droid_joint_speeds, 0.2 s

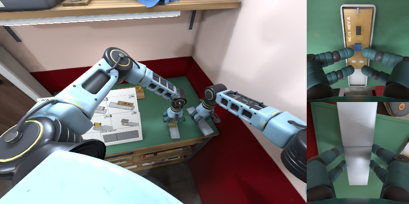R joints 83 2 -108 54 95 -71 -90, 545 -11 61, 0 0 -100, -79 61 0, 42, tips 18 -29 130, 19 29 131, -19 29 131, -19 -29 131. L joints 92 23 -128 85 -84 54 5, 484 123 14, 0 0 -100, 57 -82 0, 12, tips 19 14 108, 19 -14 108, -19 -14 108, -19 14 108. Torso joints 733. Base. Head 31 50. Camera 120 41 628, 54 33 -77, 52 -85 0

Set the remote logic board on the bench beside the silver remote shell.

[0.00, 0.00, 0.00, 0.01, 0.00, 0.00, 0.00, 0.76, 0.000, 0.000, 0.000, 0.000, 0.000, 0.000, 0.000, 0.000, 0.000, 0.000, 0.000, 0.000, -0.17, 0.02, 0.11, -0.06, -0.15, 0.04, 0.02, 0.87, 0.000, 0.004, 0.005, 0.000, -0.005, 0.006, 0.000, -0.005, 0.006, 0.000, 0.005, 0.006, 0.002, 0.000, 0.000, 0.00, 0.00, 0.00]
